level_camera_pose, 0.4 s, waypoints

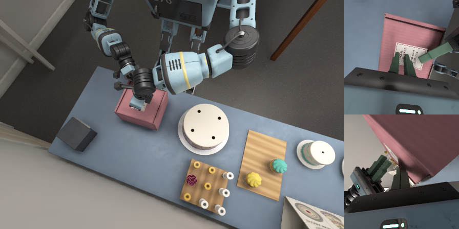R -152 696 361, 47 36 -81, 15 87 47, 0. L -163 680 299, -29 95 6, 32 4 95, 13. Base. Camera 819, -2 94 34, 100 2 0
R462674340547536419515587547000 L459670325471595506532504595013 B500500500

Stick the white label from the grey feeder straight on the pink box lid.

L459675325471595506532504595013
